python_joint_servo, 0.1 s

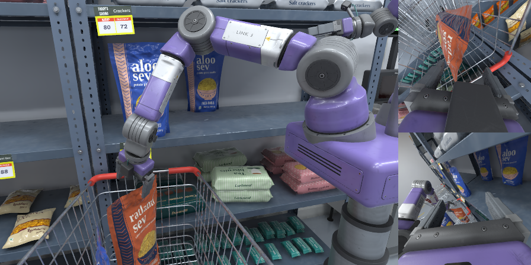R joints -27 -5 -24 145 93 46 53, 349 -7 1267, 42 89 -19, 84 -46 -28, 94. L joints 39 56 -48 96 102 44 -13, 271 622 838, 41 15 -90, 62 67 40, 94. Torso joints 318. Camera -472 603 1242, 92 -24 -32, -26 -97 -1
right.servo_j([-0.473, -0.092, -0.414, 2.538, 1.628, 0.810, 0.927])
right.gripper.move(0.094)
left.servo_j([0.688, 0.979, -0.831, 1.678, 1.774, 0.761, -0.229])
left.gripper.move(0.094)
torso.move(0.318)

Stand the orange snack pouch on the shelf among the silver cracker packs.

right.servo_j([-0.473, -0.092, -0.415, 2.538, 1.628, 0.811, 0.926])
left.servo_j([0.695, 1.002, -0.822, 1.652, 1.785, 0.749, -0.227])
